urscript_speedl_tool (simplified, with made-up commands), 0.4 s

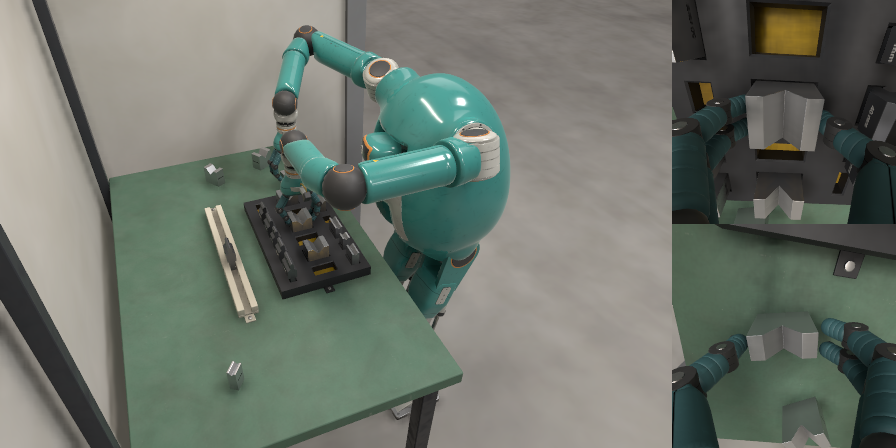R -156 875 1375, -1 100 1, -84 0 -55, 64, tips 0 -41 146, 12 40 147, -12 40 147. L -110 871 1130, 1 100 1, -93 1 -37, 51, tips 0 34 145, 12 -34 147, -12 -34 147. Base. Camera 926, 0 62 78, 100 1 0

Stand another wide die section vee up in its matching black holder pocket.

right: speedl(in_tool([-0.001, 0.001, 0.002, 0.00, 0.00, 0.00]), a=5)
right: rq_move(127)
right: set_thumb([0.000, 0.005, 0.000])
right: set_index([0.000, -0.006, 0.001])
right: set_middle([0.000, -0.007, 0.000])
left: speedl(in_tool([0.001, 0.000, 0.007, 0.00, 0.00, 0.00]), a=5)
left: rq_move(181)
left: set_thumb([0.000, 0.010, 0.006])
left: set_index([0.000, -0.007, 0.004])
left: set_middle([0.000, -0.007, 0.004])
set_base([0.000, 0.000, 0.000])
